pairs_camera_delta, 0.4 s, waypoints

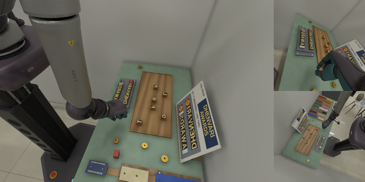R -92 114 608, 0 68 74, 67 -54 50, 0, tips 15 40 124, 16 56 125, 7 43 74, -10 40 66, -21 39 60. Base. Camera 610, 1 -68 -73

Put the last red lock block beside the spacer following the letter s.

position x=+1 y=-4 z=-12 rotation rx=+1.2 ry=-1.8 rz=+0.0 grip=+21 thumb thumb_x=+0 thumb_y=-17 thumb_z=+0 index index_x=-1 index_y=+15 index_z=+0 middle middle_x=+0 middle_y=+0 middle_z=+0 ring ring_x=+0 ring_y=+0 ring_z=+0 little little_x=+0 little_y=+0 little_z=+0 | base forward=+0 left=+0 turn_left=+0.0
